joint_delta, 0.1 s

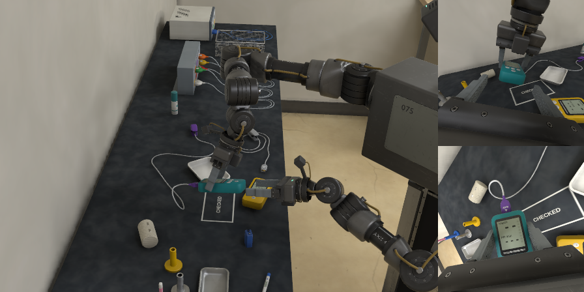R joints 88 67 -84 125 -84 -20 29, 494 -416 129, 41 -5 -91, -82 -46 -35, 65. L joints 43 -9 -84 96 13 -44 -164, 432 -308 146, 51 -84 -18, -83 -43 -34, 95. Torso joints 742. Camera 1349 555 1075, -56 -63 -53, -75 66 2

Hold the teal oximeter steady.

R513495481512500499539490 L499500499499502501499500 T502
